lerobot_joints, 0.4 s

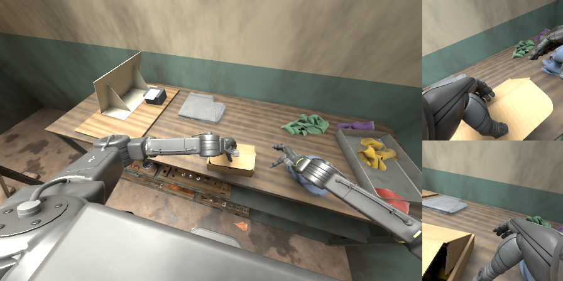R joints 36 60 -64 115 21 -36 89, 505 -166 951, 16 51 -84, 99 -12 11, 81, tips 12 -11 103, 18 89 104, 4 89 105, -11 90 103, -24 88 86. L joints 50 36 -77 117 23 -66 86, 468 10 961, -1 -35 -94, -100 6 -1, 54, tips 12 -5 104, 18 -73 105, 3 -72 105, -11 -73 102, -23 -75 91. Torso joints 826. Base. Head 15 53. Camera 126 18 1488, 59 15 -80, 25 -97 0
{"right_j1.pos": 35.7, "right_j2.pos": 59.9, "right_j3.pos": -64.3, "right_j4.pos": 114.8, "right_j5.pos": 20.6, "right_j6.pos": -36.4, "right_j7.pos": 89.4, "right_grip.pos": 100, "right_thumb_x.pos": 12.3, "right_thumb_y.pos": -10.6, "right_thumb_z.pos": 103.2, "right_index_x.pos": 17.7, "right_index_y.pos": 88.8, "right_index_z.pos": 104.3, "right_middle_x.pos": 3.7, "right_middle_y.pos": 89.3, "right_middle_z.pos": 104.9, "right_ring_x.pos": -10.8, "right_ring_y.pos": 90.4, "right_ring_z.pos": 102.5, "right_little_x.pos": -23.6, "right_little_y.pos": 88.0, "right_little_z.pos": 85.6, "left_j1.pos": 50.0, "left_j2.pos": 35.6, "left_j3.pos": -76.9, "left_j4.pos": 116.6, "left_j5.pos": 23.4, "left_j6.pos": -66.5, "left_j7.pos": 85.7, "left_grip.pos": 67, "left_thumb_x.pos": 12.5, "left_thumb_y.pos": -5.5, "left_thumb_z.pos": 104.5, "left_index_x.pos": 17.6, "left_index_y.pos": -72.9, "left_index_z.pos": 105.3, "left_middle_x.pos": 3.2, "left_middle_y.pos": -71.7, "left_middle_z.pos": 105.5, "left_ring_x.pos": -10.7, "left_ring_y.pos": -73.3, "left_ring_z.pos": 102.0, "left_little_x.pos": -22.6, "left_little_y.pos": -74.9, "left_little_z.pos": 91.3, "t1.pos": 826.0, "forward.pos": 0.0, "left.pos": 0.0, "turn_left.pos": 0.0, "pan.pos": 14.5, "tilt.pos": 52.6}

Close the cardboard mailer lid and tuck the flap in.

{"right_j1.pos": 56.5, "right_j2.pos": 55.6, "right_j3.pos": -78.8, "right_j4.pos": 102.3, "right_j5.pos": 57.8, "right_j6.pos": -37.3, "right_j7.pos": 51.8, "right_grip.pos": 100, "right_thumb_x.pos": 12.3, "right_thumb_y.pos": -10.8, "right_thumb_z.pos": 103.8, "right_index_x.pos": 17.7, "right_index_y.pos": 89.6, "right_index_z.pos": 103.9, "right_middle_x.pos": 3.7, "right_middle_y.pos": 89.4, "right_middle_z.pos": 104.9, "right_ring_x.pos": -10.8, "right_ring_y.pos": 90.4, "right_ring_z.pos": 102.5, "right_little_x.pos": -23.9, "right_little_y.pos": 88.2, "right_little_z.pos": 85.6, "left_j1.pos": 50.0, "left_j2.pos": 35.6, "left_j3.pos": -76.9, "left_j4.pos": 116.5, "left_j5.pos": 23.5, "left_j6.pos": -66.4, "left_j7.pos": 85.7, "left_grip.pos": 67, "left_thumb_x.pos": 12.7, "left_thumb_y.pos": -5.4, "left_thumb_z.pos": 104.6, "left_index_x.pos": 17.6, "left_index_y.pos": -72.9, "left_index_z.pos": 105.3, "left_middle_x.pos": 4.3, "left_middle_y.pos": -71.7, "left_middle_z.pos": 105.5, "left_ring_x.pos": -10.6, "left_ring_y.pos": -73.2, "left_ring_z.pos": 102.0, "left_little_x.pos": -22.6, "left_little_y.pos": -75.0, "left_little_z.pos": 91.3, "t1.pos": 825.9, "forward.pos": 0.1, "left.pos": 0.0, "turn_left.pos": 0.0, "pan.pos": 14.5, "tilt.pos": 52.6}
